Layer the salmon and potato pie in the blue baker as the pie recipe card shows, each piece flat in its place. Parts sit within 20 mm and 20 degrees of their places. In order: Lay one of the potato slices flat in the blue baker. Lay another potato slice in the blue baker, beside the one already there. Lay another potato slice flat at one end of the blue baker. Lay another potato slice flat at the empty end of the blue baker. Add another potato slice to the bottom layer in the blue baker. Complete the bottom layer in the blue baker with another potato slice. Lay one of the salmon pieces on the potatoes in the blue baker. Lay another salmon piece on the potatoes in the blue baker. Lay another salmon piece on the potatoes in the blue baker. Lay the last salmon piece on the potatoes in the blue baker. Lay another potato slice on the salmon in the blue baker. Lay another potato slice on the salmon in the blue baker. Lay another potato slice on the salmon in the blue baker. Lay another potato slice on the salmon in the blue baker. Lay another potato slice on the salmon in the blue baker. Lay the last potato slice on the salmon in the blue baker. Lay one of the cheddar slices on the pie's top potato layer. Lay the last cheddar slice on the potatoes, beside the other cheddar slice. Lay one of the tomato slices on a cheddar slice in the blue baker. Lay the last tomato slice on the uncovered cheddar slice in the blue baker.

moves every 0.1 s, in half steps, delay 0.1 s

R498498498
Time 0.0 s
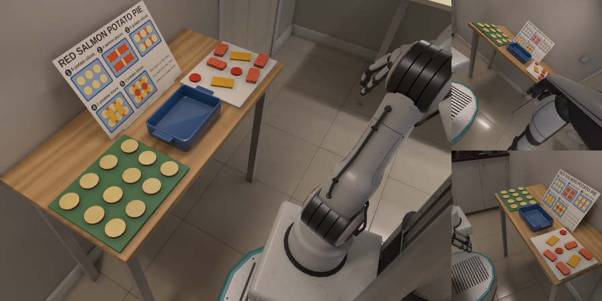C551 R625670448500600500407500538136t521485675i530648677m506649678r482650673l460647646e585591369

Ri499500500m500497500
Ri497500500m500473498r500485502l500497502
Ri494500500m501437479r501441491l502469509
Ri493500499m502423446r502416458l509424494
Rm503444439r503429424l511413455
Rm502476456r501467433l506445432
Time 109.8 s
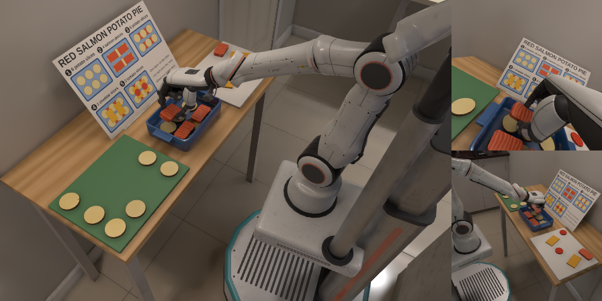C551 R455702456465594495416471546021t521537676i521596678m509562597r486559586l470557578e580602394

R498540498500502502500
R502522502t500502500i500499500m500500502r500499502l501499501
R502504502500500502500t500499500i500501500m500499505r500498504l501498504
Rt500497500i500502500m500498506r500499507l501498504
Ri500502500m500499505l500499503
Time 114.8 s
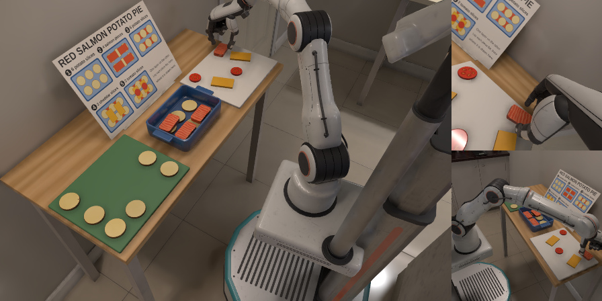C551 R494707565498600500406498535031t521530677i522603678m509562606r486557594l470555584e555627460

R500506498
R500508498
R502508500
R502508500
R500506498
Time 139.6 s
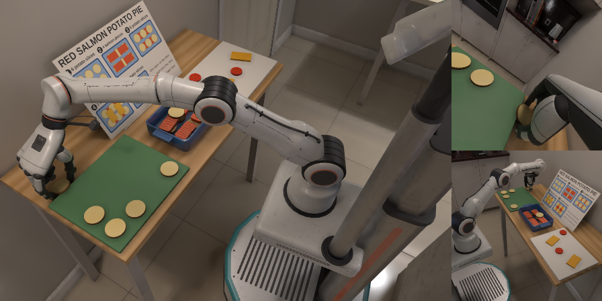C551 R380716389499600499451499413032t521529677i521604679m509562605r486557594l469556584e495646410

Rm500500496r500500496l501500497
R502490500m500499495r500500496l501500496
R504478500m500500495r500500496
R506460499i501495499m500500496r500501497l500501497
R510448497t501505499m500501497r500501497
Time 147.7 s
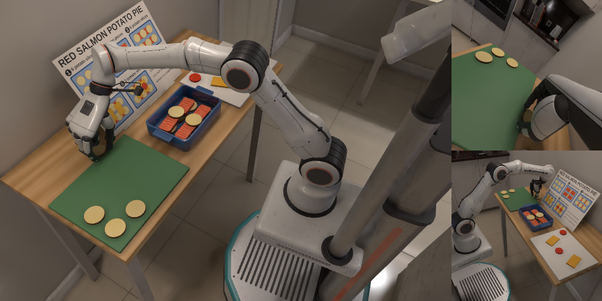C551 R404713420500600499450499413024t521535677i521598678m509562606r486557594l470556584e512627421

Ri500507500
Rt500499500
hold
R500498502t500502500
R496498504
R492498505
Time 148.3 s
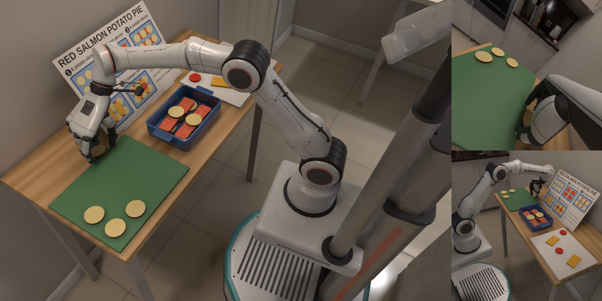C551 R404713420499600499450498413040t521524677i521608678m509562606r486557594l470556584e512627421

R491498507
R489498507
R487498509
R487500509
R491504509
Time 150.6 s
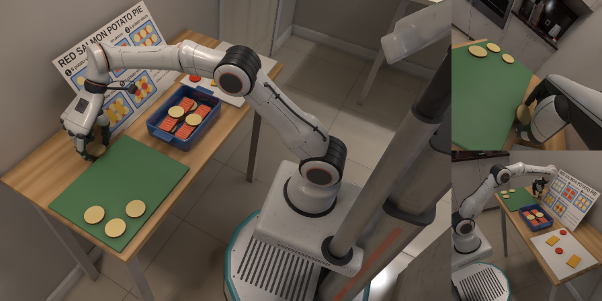C551 R399713423499600499450498413031t521530676i521604678m509561599r486557589l470556580e508632423

R517450490r499501498
R517466492m500500499
R510484497
hold
hold
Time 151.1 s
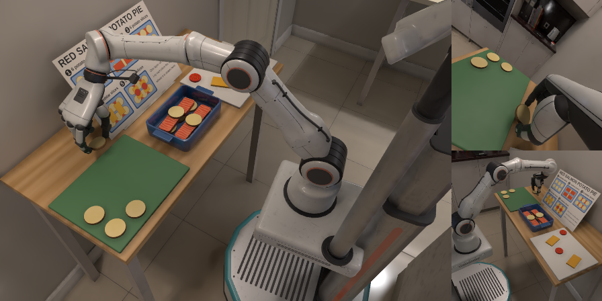C551 R402703421499600499450498413031t521530676i521603678m509562597r486558586l469557578e512628421

R511490507500504500500
R526480520500508504500
R552478542503518508500
R574482562505526510500
R591486574507532511500
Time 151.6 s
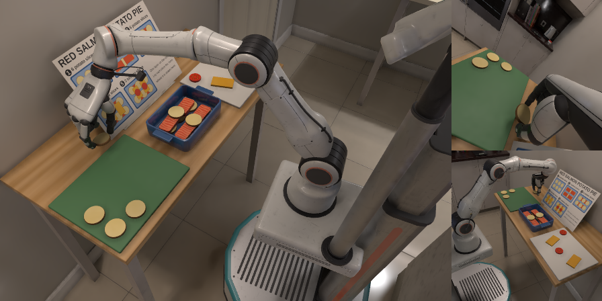C551 R407700426497600500444498417031t521530676i521603678m509562597r486558586l469557578e519621421

R597490578507532511500
R600492579509534511500
R598492580511534509500
R597492578511534509500
R598492580513534507500
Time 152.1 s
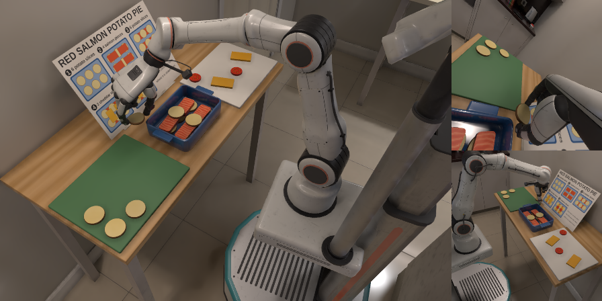C551 R432698448486599509422495438031t521530676i521603678m509562597r486558586l469557578e548606415

R595492578514532505500
R596494580514532505500
R591500576514532505500
R585508571512530503500
R565524556510524501500
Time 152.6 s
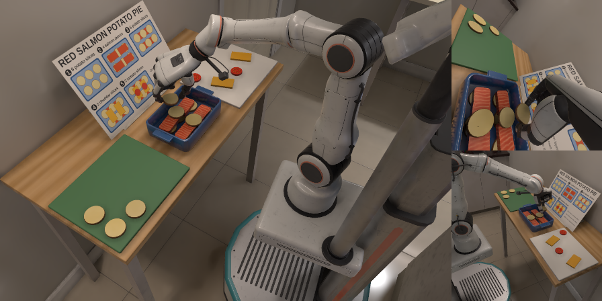C551 R457697470483596524407493465031t521530676i521603678m509562597r486558586l469557578e567602404

R546540540510518499500
R522544520
R507538505l501500500
R500522500502500500500t500502500i500498499m500500502r500500502l501500501
Rt500498500i500502500m500500506r500500503l501498504
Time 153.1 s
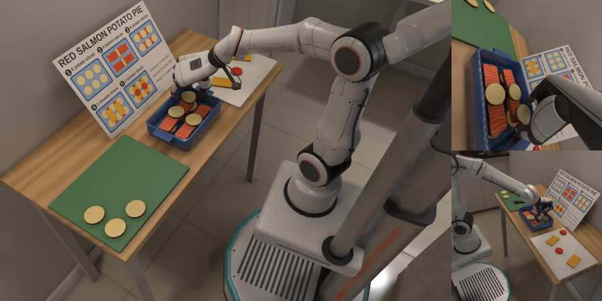C551 R468706480486594531403493477031t521530676i521603678m509562597r486558586l469557578e569602403

Rt500495500i500504500m500500508
R500500498t500495500i500504500r500500503l501498504
Rr500500503l500500503
Rr500500503
Rr500500502
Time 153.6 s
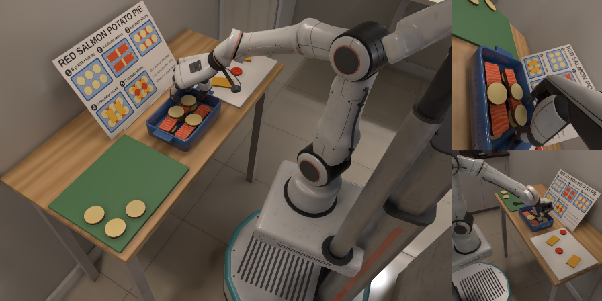C551 R467707480486594532403493478038t521525676i521608678m509562605r486558591l470555583e569602403

Rr500499502
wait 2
R500478500
R500456498
R496434482498496500500
R492428461496490498500t500504500i500497500
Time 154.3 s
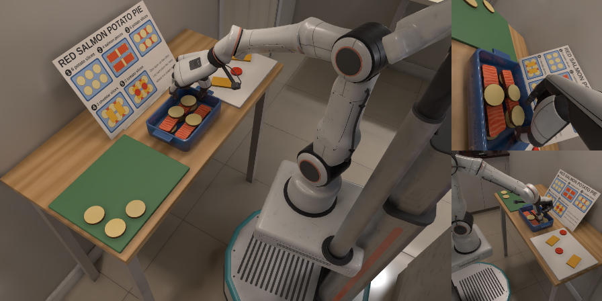C551 R467703479486594532403493477039t521525676i521608678m509562605r486557594l469555584e571602401

R486444429494484497500t500509500i500492500
R477470402491478495500t500513500i500488500
R474498386490476495500t500512500i500488500
R473514382490474495500t500501500i500498500l501500500
R475520380489472493500t500502499i500496499m500500497r500500497l501501498
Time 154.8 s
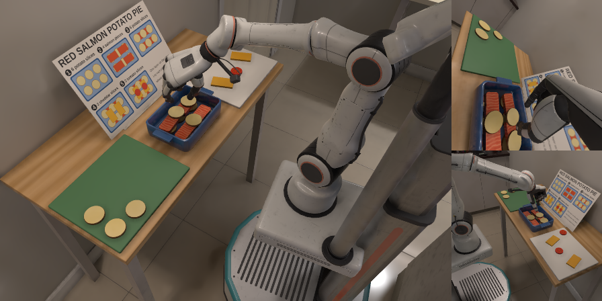C551 R463692459484596525407494463022t521537677i521597678m509562605r486557594l469555584e577602395

R475520384487474493500t500502500i500497500m499500501r500500501l501500500
R473522380487474493500t500502500i500497500m499500500r500500499
R473520382487474493500t500502500i500498500m500500498r500500498l500500498
R473520382487474493500t500502500m500500501r500500501l500500501
R473522380489472493500i500497500m500500501r500500501l500500501
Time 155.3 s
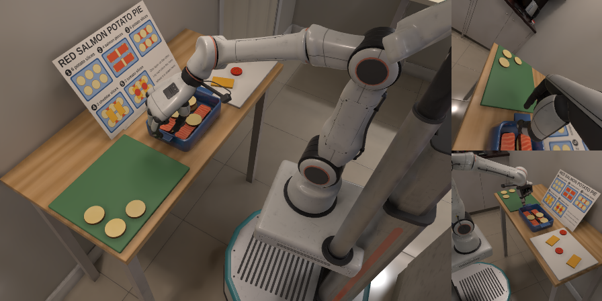C551 R456697426487598514418497442018t522539676i522594678m509562604r486557592l470555583e576602398

R473522382490472495500t500500501i500499500m500500503r500500502
R473520380489474493500t500501500i500498500m500500501
R473520378489474493500t499500500i499500500
R473520380491472493500t500501500
R474520384491474493500
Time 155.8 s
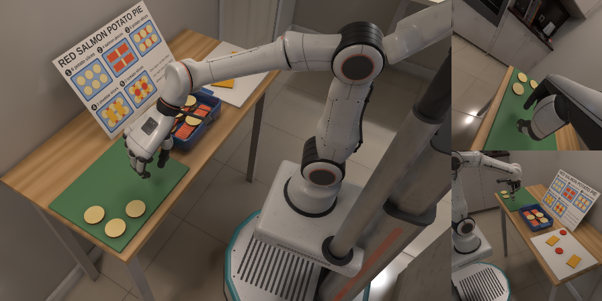C551 R449703394493600505435499424015t522541677i522592678m509562605r486557594l469555584e566602401

R476520394491478493500
R483514419493482495500i501500500m499500500
R489508447494488497500
R496504472494494501500
hold
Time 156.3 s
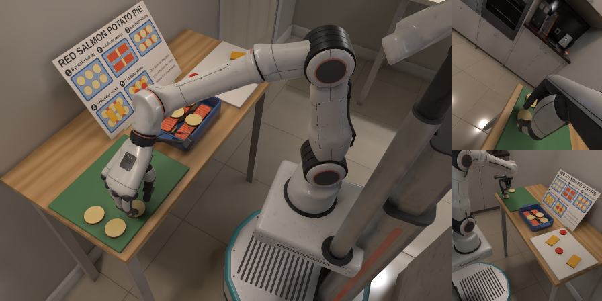C551 R444707369500600500450500413014t521541677i522592678m508561605r486557594l469555584e552604400

R502498500
hold
R502502502
R510514501m499500500
R514524501
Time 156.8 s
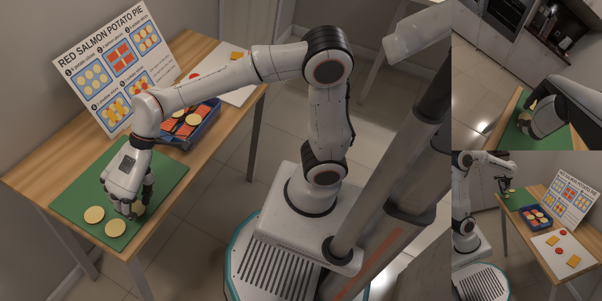C551 R444708368499600499451498413014t521541677i522592678m508562605r486557594l469555584e551604400

R503520506
R483514516500502500500
R455506530i501500500m499500500
R431502540i500501500
R418502550
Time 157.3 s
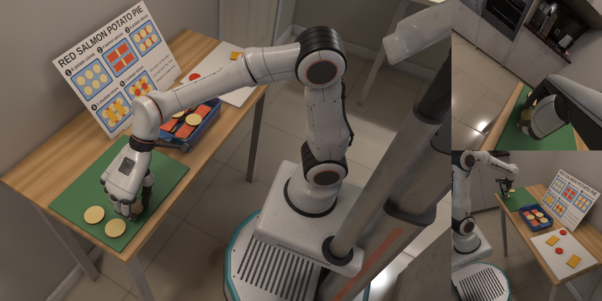C551 R440712371499600499450498414014t522541677i523592678m507562605r486557594l470555584e546605401

R416502552m501500500
R414500554t499499500i498501500
R414500552
R414502552i497500500m501500500
R412502552i497500500
